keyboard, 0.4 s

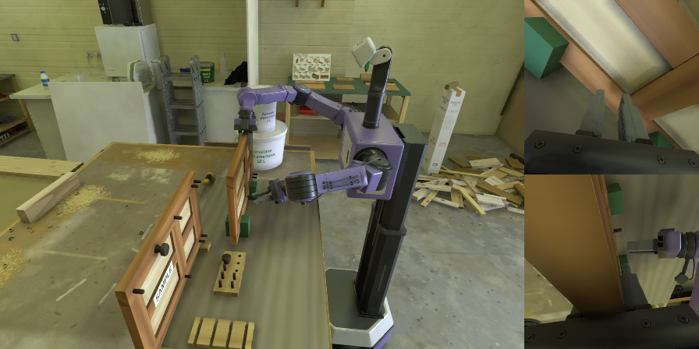R -72 582 1208, -4 92 -38, 99 0 -10, 28. L -25 767 1090, -93 36 -4, -22 -48 85, 23. Base. Camera 866, 0 51 86, 100 0 0

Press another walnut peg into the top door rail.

R> x10 L> a11 r16 s70 q4 l16
